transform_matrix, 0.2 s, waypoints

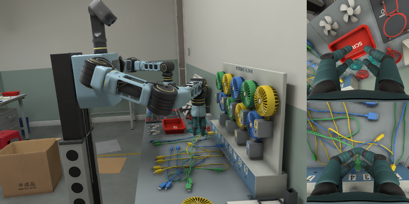R 482 -64 899, -2 0 -100, 3 100 0, 0, tips 19 -4 130, 19 4 131, -19 13 131, -19 -13 131. L 373 322 963, 0 0 -100, 48 88 0, 25, tips 18 21 131, 19 -20 131, -19 -21 131, -19 21 131. Base. Camera 302 -1109 1288, -2 98 -22, 100 0 -7
right matrix: -0.999 0.031 -0.019 0.482 0.031 1.000 -0.002 -0.064 0.019 -0.002 -1.000 0.899; gripper: 0.000; thumb: 0.019 -0.004 0.130; index: 0.019 0.004 0.131; middle: -0.019 0.013 0.131; ring: -0.019 -0.013 0.131
left matrix: -0.875 0.483 -0.001 0.373 0.483 0.875 0.001 0.322 0.002 0.000 -1.000 0.963; gripper: 0.025; thumb: 0.018 0.021 0.131; index: 0.019 -0.020 0.131; middle: -0.019 -0.021 0.131; ring: -0.019 0.021 0.131
base: 0.000 0.000 0.000

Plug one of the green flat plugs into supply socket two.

right matrix: -1.000 -0.009 -0.016 0.489 -0.009 1.000 0.004 0.007 0.016 0.004 -1.000 0.879; thumb: 0.019 0.028 0.105; index: 0.019 -0.039 0.087; middle: -0.019 -0.032 0.093; ring: -0.019 0.032 0.093
left matrix: -0.875 0.483 -0.001 0.373 0.483 0.875 0.001 0.322 0.001 0.000 -1.000 0.963; gripper: 0.026; index: 0.019 -0.021 0.131
